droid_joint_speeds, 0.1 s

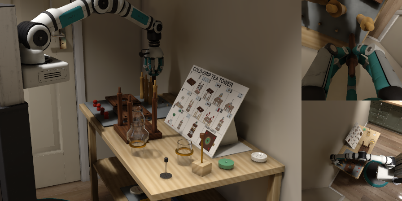R joints -7 65 52 0 63 -37, 770 94 143, 0 0 -100, 72 69 0, 17, tips 0 -16 145, 16 -5 146, 10 13 145, -10 13 145, -15 -5 146. Torso joints 682. Base. Camera -603 -1648 715, 58 75 -31, 79 -61 0

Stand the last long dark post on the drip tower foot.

[0.00, 0.00, 0.00, 0.00, 0.00, 0.00, 0.99, 0.000, 0.010, -0.014, -0.014, 0.001, -0.018, -0.011, -0.009, -0.018, 0.007, -0.009, -0.018, 0.015, 0.007, -0.018, 0.000, 0.000, 0.000, 0.00]
